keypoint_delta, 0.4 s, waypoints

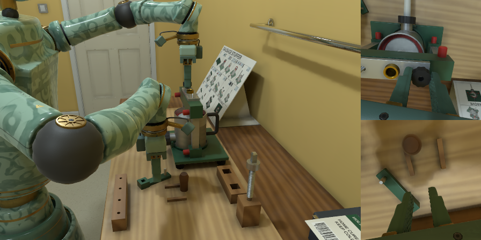R -66 416 619, 0 100 0, 16 0 -99, 25. L 21 245 877, 0 100 1, 0 -1 100, 27. Base. Camera 485, 0 39 92, 100 1 0

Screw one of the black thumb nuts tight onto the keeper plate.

R500500500 L500501499530499479470499522 B500500500
